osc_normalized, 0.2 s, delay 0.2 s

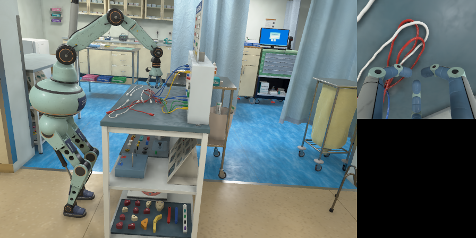R 517 185 899, 1 0 -100, 94 34 1, 21, tips 0 -18 133, 16 9 132, -16 10 133. Base. Camera 658 -1708 1336, 2 94 -33, 100 0 7

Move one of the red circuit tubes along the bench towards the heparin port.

[-0.003, 0.000, -0.079, -0.001, 0.001, -0.033, 0.70, 0.000, 0.000, 0.000, 0.000, 0.000, 0.000, 0.000, 0.000, 0.000, 0.000, 0.000, 0.000]
